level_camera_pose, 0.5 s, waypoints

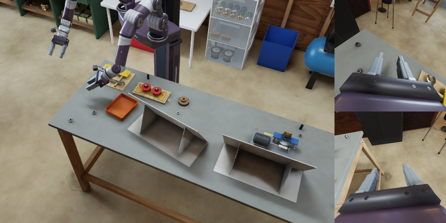R -716 1360 1649, -28 55 -79, -94 0 33, 68. L -441 1326 1335, -81 58 -5, -5 1 100, 40. Base. Camera 1452, 1 76 65, 100 -1 0
R321840662472555421406500533068 L390832584419558495495501600040 B500500500

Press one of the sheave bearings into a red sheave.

L386838554423554465458500591040
